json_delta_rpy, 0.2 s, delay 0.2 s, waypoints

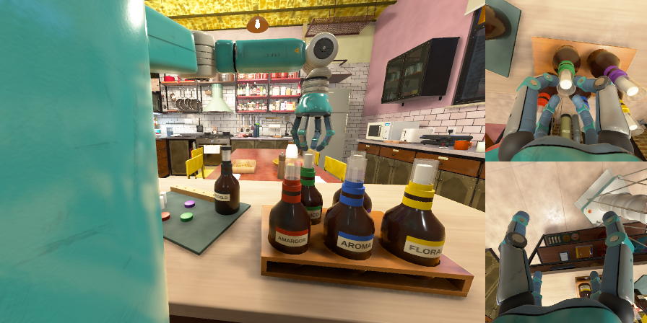R 306 -297 304, 0 0 -100, 0 100 0, 126, tips 0 -73 123, 72 0 123, 0 72 123, -72 0 123. L 496 354 250, 0 1 -100, 97 23 0, 33, tips 0 23 123, 23 0 123, 0 -23 123, -23 0 123. Base. Head 59 12. Camera 125 80 294, 51 84 -20, 86 -52 0

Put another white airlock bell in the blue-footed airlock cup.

{"right": {"position": {"x": -0.6, "y": -0.2, "z": -0.3}, "rotation": {"roll": -0.1, "pitch": 0.0, "yaw": 0.1}, "thumb": {"thumb_x": 0.0, "thumb_y": 0.1, "thumb_z": 0.0}, "index": {"index_x": -0.1, "index_y": 0.0, "index_z": 0.0}, "middle": {"middle_x": 0.0, "middle_y": -0.1, "middle_z": 0.0}, "ring": {"ring_x": 0.1, "ring_y": 0.0, "ring_z": 0.0}}, "left": {"position": {"x": -1.7, "y": 1.6, "z": 16.6}, "rotation": {"roll": -0.2, "pitch": -0.1, "yaw": 0.0}, "index": {"index_x": -0.4, "index_y": 0.0, "index_z": -0.6}, "middle": {"middle_x": 0.0, "middle_y": -0.2, "middle_z": 0.0}, "ring": {"ring_x": 0.1, "ring_y": 0.0, "ring_z": -0.5}}, "head": {"pan": -0.7, "tilt": 0.1}}
